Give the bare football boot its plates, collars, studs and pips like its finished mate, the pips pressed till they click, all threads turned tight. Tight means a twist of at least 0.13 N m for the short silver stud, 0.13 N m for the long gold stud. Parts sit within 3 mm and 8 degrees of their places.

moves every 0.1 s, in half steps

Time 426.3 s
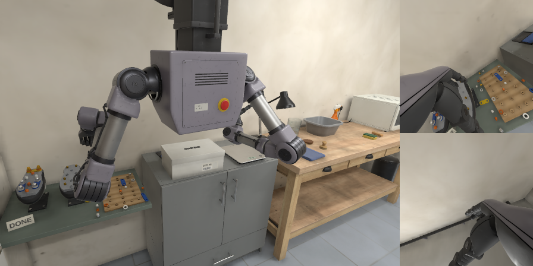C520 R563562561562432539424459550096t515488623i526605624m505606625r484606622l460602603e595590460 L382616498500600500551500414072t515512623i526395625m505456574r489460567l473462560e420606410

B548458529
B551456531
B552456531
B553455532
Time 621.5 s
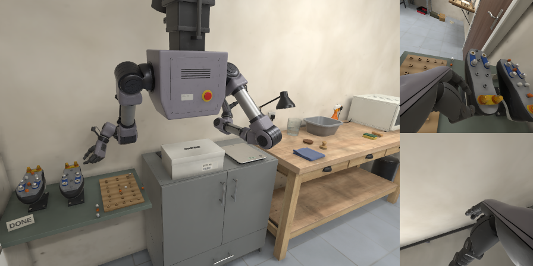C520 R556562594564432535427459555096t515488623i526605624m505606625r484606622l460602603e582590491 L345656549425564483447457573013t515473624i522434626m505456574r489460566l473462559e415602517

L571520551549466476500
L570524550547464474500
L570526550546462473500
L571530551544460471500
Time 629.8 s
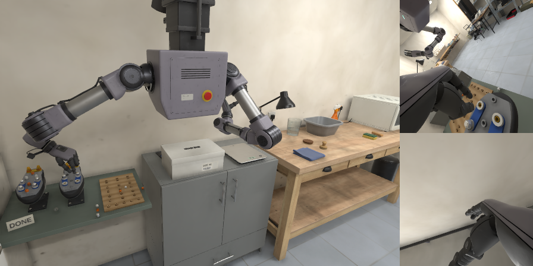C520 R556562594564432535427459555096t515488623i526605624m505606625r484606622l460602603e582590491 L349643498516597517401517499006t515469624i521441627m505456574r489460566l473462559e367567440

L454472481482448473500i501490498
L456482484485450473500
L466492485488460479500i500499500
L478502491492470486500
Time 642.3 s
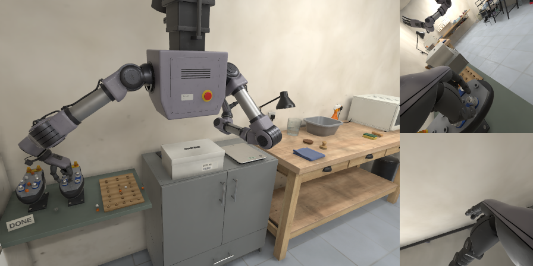C520 R556562594564432535427459555096t515488623i526605624m505606625r484606622l460602603e582590491 L341655495501600507403502476016t515475624i522432625m505457574r489460566l473463559e370574442

L503482497496496498500
L509476495486486494500
L517474489475476488500
L529476484465464484500
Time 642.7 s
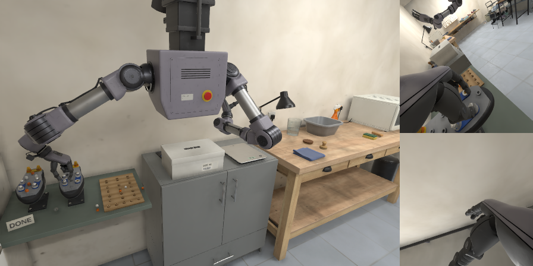C520 R556562594564432535427459555096t515488623i526605624m505606625r484606622l460602603e582590491 L344650493506600494407504464016t515475624i522432625m505456574r489460566l473463559e368569440

L536482477457458481500
L540490473455456479500
L544494471455456479500
L543498467455458479500
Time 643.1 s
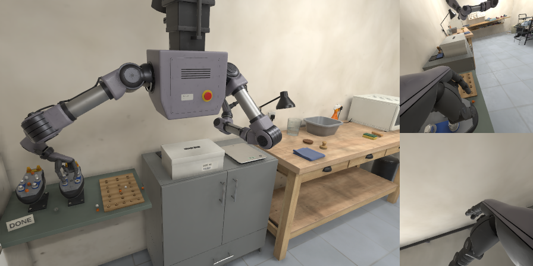C520 R556562594564432535427459555096t515488623i526605624m505606625r484606622l460602603e582590491 L353648486527591467424499435016t515475624i522432625m505456574r489460566l473463559e368567438

L543500467455458479500
L545502466455456479500
L545504466455456479500
L543506464454456481500
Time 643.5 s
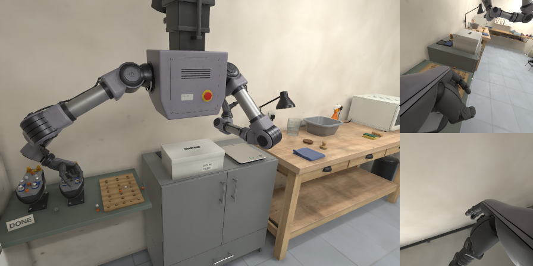C520 R556562594564432535427459555096t515488623i526605624m505606625r484606622l460602603e582590491 L364648478553570452447484417016t515475624i522432625m505456574r489460566l473463559e370566435

L546508464455458482500
L545510463457458481500
L543512461457458481500
L546512461455456479500
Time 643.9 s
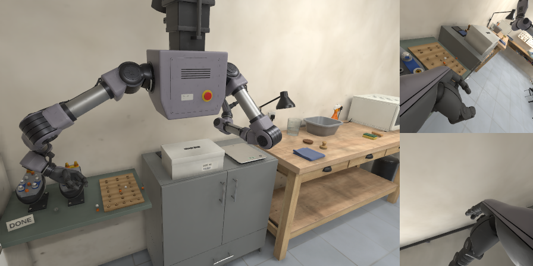C520 R556562594564432535427459555096t515488623i526605624m505606625r484606622l460602603e582590491 L375649470576545454470461413016t515475624i522432625m505456574r489460566l473463559e372566431

L548514460455456479500
L546514459455456479500
L545516460457458481500
L542516460455458482500
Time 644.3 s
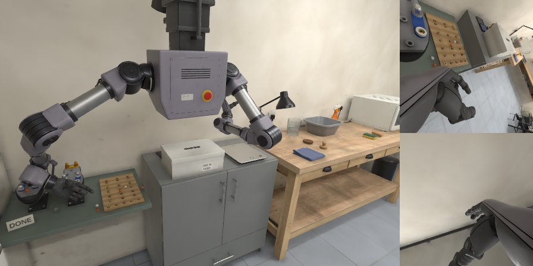C520 R556562594564432535427459555096t515488623i526605624m505606625r484606622l460602603e582590491 L385651462594519471489436424016t515475624i522432625m505456574r489460566l473463559e376565425

L543518461455458482500
L543520461457458481500
L536520465461462482500
L525516476469472488500
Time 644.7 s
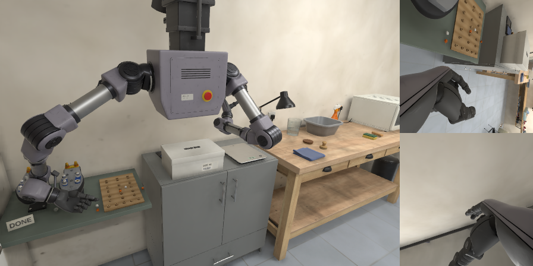C520 R556562594564432535427459555096t515488623i526605624m505606625r484606622l460602603e582590491 L394654455600500497499416446016t515475624i522432625m505456574r489460566l473463559e381565420

L514512486479480492500
L507512493486488494500
L504510496493492496500
L503504500499498499500
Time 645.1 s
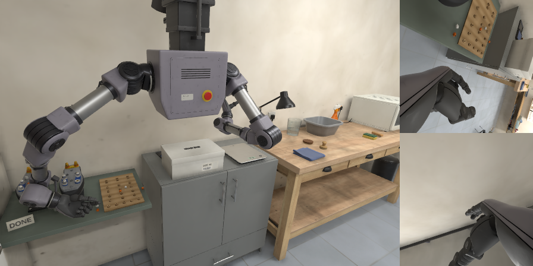C520 R556562594564432535427459555096t515488623i526605624m505606625r484606622l460602603e582590491 L396656454600496506500412453016t515475624i522432625m505456574r489460566l473463559e383567419

hold
hold
B503501502
B511506506
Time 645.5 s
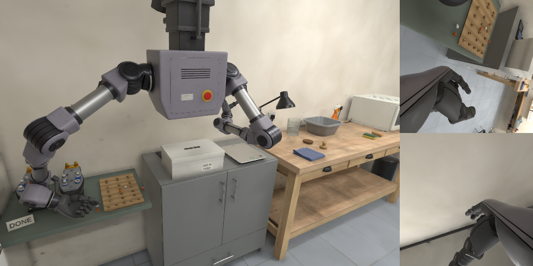C520 R556562594564432535427459554096t515488623i526605624m505606625r484606622l460602603e582590491 L395656454600497506500412453016t515475624i522432625m505456574r489460566l473463559e383567419

B524512513
B536519519
B545524525
B551527528
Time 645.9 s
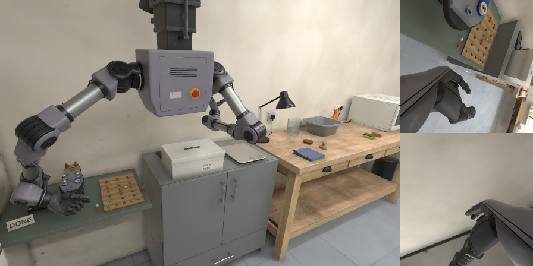C520 R534562609562432539423459550096t515488623i526605624m505606625r484606622l460602603e569590505 L383656459599497512503412453016t515475624i522432625m505456574r489460566l473463559e374567422

B554529530
B555530531
B551528529
B546524526
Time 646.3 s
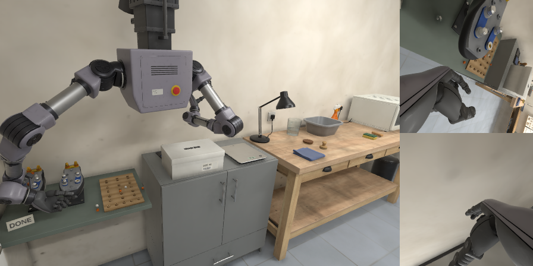C520 R502562626558432544420459543096t515488623i526605624m505606625r484606622l460602603e546590526 L364656464598497520507412454016t515475624i522432625m505456574r489460566l473463559e360567427

B537519520
B526514514
B513507508
hold
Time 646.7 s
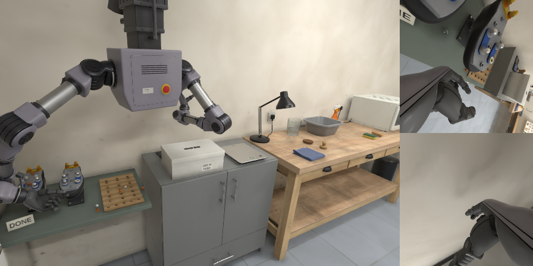C520 R488562633557432546418459540096t515488623i526605624m505606625r484606622l460602603e533590537 L356656466597497524509412454016t515475624i522432625m505456574r489460566l473463559e352567429

hold
hold
hold
hold
hold
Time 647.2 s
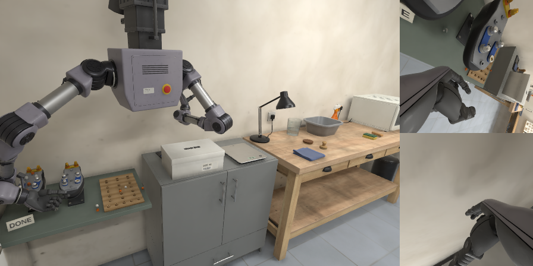C520 R489562633556432546418459540096t515488623i526605624m505606625r484606622l460602603e534590536 L357656465597497524508412454016t515475624i522432625m505456574r489460566l473463559e352567429

R500506500 L500506500
R500520500e499518498 L500520500e501520502
R500534500e500536500 L500536500e500534500
R500542500e501544502 L501542502e497540499
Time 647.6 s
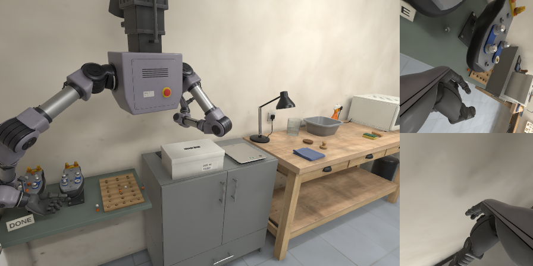C520 R489567633557432546418459540096t515488623i526605624m505606625r484606622l460602603e533594536 L357662466597497524509412454016t515475624i522432625m505456574r489460566l473463559e352571429

R500536500e504540502 L500536500e496534498
R500524500e504526502 L500522500e496522498
hold
hold
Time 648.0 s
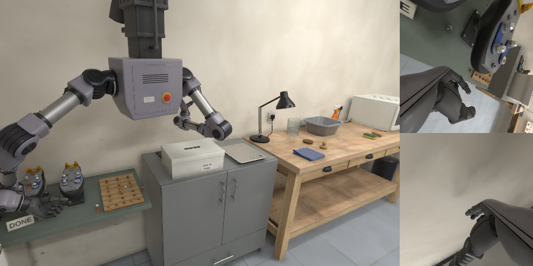C520 R489571633556432546418459540096t515488623i526605624m505606625r484606622l460602603e534600537 L357665466597497524508412454016t515475624i522432625m505456574r489460566l473463559e352576429

L500502500
hold
hold
L497502499491488494500
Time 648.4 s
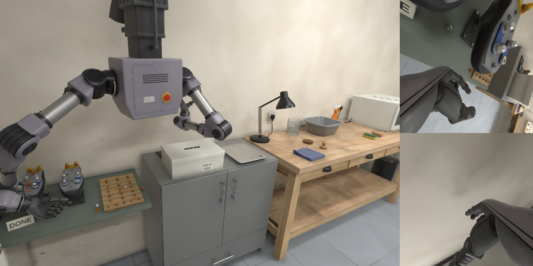C520 R489571633556432546418459540096t515488623i526605624m505606625r484606622l460602603e534600537 L357666466597496525508411455016t515475624i522432625m505456574r489460566l473463559e352576429

L494506499481476486500
L492510498473464477500
L488512500469456470500
L487514501466450465500
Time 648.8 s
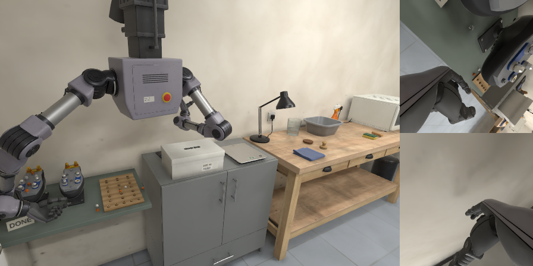C520 R489571633556432546418459540096t515488623i526605624m505606625r484606622l460602603e534600537 L355667467584487552501403475016t515475624i522432625m505456574r489460566l473463559e354578429

L485516503467452464500
L485516503469452463500
L484518505469452460500
L484516505471454459500
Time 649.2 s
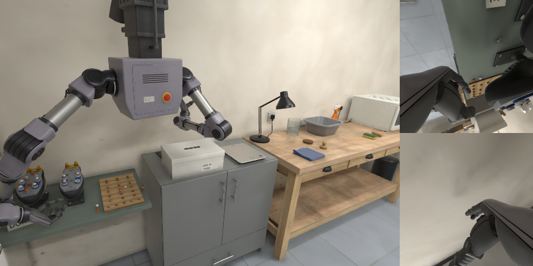C520 R489571633556432546418459540096t515488623i526605624m505606625r484606622l460602603e534600537 L350671469556483581478403495016t515475624i522432625m505456574r489460566l473463559e357582429

L485516507473454458500
L484516505473454455500
L484518508475454454500
L485518510477456453500
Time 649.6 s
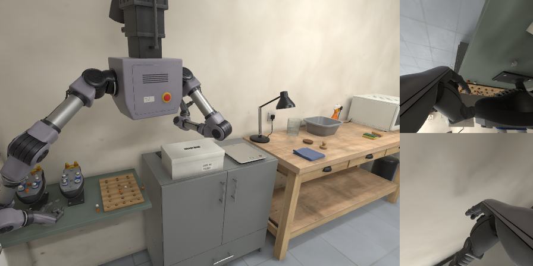C520 R489571633556432546418459540096t515488623i526605624m505606625r484606622l460602603e534600537 L345675471519488597447415500016t515475624i522432625m505456574r489460566l473463559e359584430

L485518510478456452500
L484516513480456451500
L483518514482458450500
L483518514483458449500
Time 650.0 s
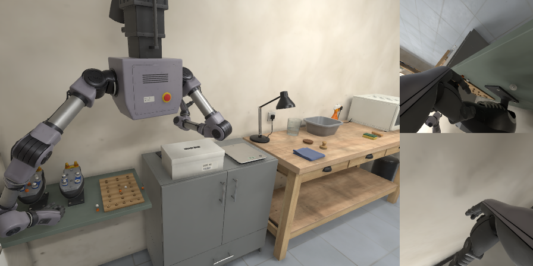C520 R489571633556432546418459540096t515488623i526605624m505606625r484606622l460602603e534600537 L340679474485502599421439489016t515475624i522432625m505456574r489460566l473463559e362586430

L482518516485458448500
L482518516487460447500
L480520517490460444500
L480522517493460445500
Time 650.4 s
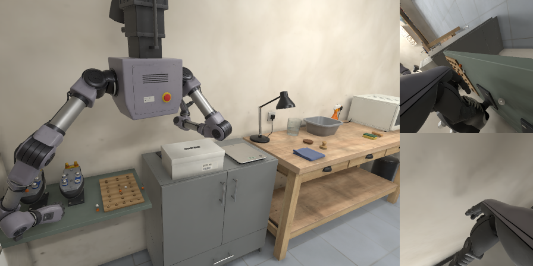C520 R489571633556432546418459540096t515488623i526605624m505606625r484606622l460602603e534600537 L335684477461521589410472467016t515475624i522432625m505456574r489460566l473463559e363589432

L479524519492460443500
L479528519494460442500
L478528521497462444500
L483526521499470455500
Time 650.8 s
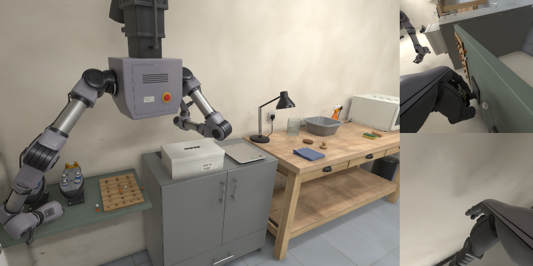C520 R489571633556432546418459540096t515488623i526605624m505606625r484606622l460602603e534600537 L331690481450542576418506443016t515475624i522432625m505456574r489460566l473463559e364594436

L486524516500480467500
L490520511500486478500
L494516509500492488500
L498510504
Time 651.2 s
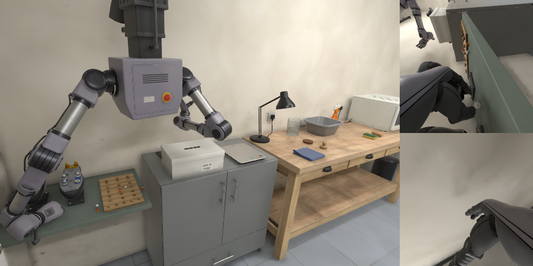C520 R489571633556432546418459540096t515488623i526605624m505606625r484606622l460602603e534600537 L329695483450550571425518436016t515475624i522432625m505456574r489460566l473463559e363599441

L498504501499500498500
hold
hold
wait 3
L496502512
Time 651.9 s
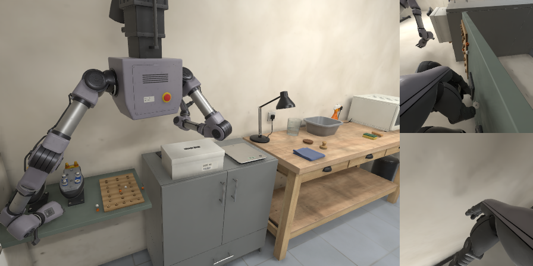C520 R489571633556432546418459540096t515488623i526605624m505606625r484606622l460602603e534600537 L329695483451550571425518436016t515475624i522432625m505456574r489460566l473463559e363599442

L493506526500498500500
L487510539
L482512542
L480512539
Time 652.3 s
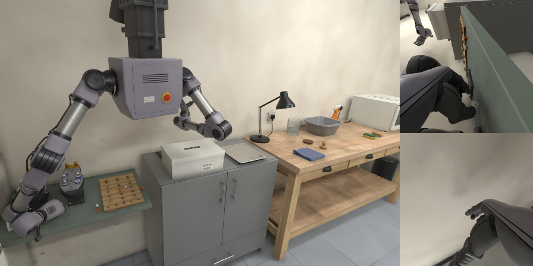C520 R489571633556432546418459540096t515488623i526605624m505606625r484606622l460602603e534600537 L326697490450550571426518435016t515475624i522432625m505456574r489460566l473463559e362601444

L480514532
L485512524
L488508518
L492506510
